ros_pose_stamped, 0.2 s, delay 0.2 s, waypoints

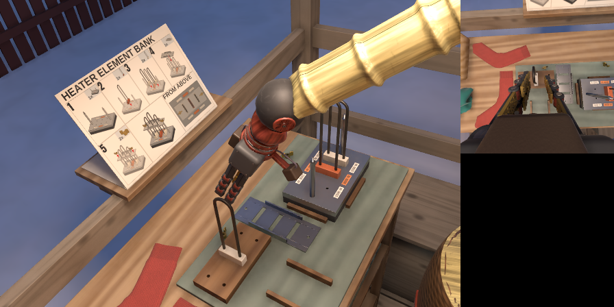R 613 61 304, 45 -10 -89, -22 -97 0, 34. Camera 321 606 936, 35 -67 -66, -92 -37 -12
pose: {position: {x: 0.6131, y: 0.0614, z: 0.3039}, orientation: {x: 0.965, y: -0.110, z: 0.235, w: 0.027}}
gripper: {position: 0.0338}

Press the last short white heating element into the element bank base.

pose: {position: {x: 0.6181, y: 0.0720, z: 0.2996}, orientation: {x: 0.965, y: -0.109, z: 0.237, w: 0.022}}
